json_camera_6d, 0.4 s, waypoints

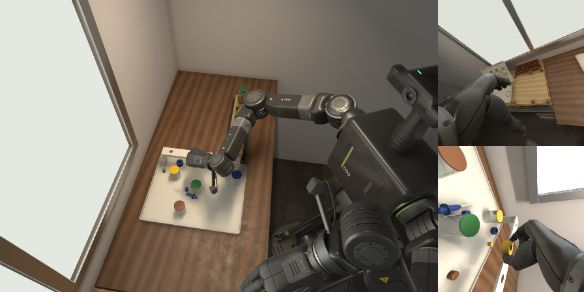R -95 62 1259, 0 -4 100, -99 -13 -1, 14, tips 16 26 124, 15 67 125, 6 44 63, -10 41 57, -22 41 52. L 104 256 554, 1 61 79, 96 -23 17, 96, tips 15 12 123, 21 -106 124, 4 -106 125, -13 -107 122, -28 -104 102. Base. Camera 1154, 0 -61 -79
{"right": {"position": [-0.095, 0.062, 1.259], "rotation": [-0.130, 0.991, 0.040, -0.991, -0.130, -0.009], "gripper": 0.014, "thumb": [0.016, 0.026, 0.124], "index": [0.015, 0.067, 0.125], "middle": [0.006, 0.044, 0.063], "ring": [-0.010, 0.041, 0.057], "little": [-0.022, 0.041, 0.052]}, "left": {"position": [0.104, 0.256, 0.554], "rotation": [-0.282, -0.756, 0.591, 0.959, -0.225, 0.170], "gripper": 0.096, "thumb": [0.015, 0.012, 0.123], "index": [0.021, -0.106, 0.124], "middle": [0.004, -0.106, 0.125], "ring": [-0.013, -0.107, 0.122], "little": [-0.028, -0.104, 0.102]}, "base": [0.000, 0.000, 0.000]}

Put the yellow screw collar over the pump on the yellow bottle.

{"right": {"position": [-0.110, -0.022, 1.286], "rotation": [-0.230, 0.972, 0.057, -0.969, -0.234, 0.084], "gripper": 0.001, "thumb": [0.017, 0.042, 0.120], "index": [0.017, 0.051, 0.121], "middle": [0.006, 0.046, 0.063], "ring": [-0.010, 0.043, 0.056], "little": [-0.021, 0.042, 0.051]}, "left": {"position": [0.104, 0.255, 0.554], "rotation": [-0.282, -0.755, 0.592, 0.959, -0.225, 0.169], "gripper": 0.096, "thumb": [0.015, 0.012, 0.123], "index": [0.021, -0.106, 0.124], "middle": [0.004, -0.106, 0.125], "ring": [-0.013, -0.107, 0.122], "little": [-0.028, -0.104, 0.102]}, "base": [0.000, 0.000, 0.000]}
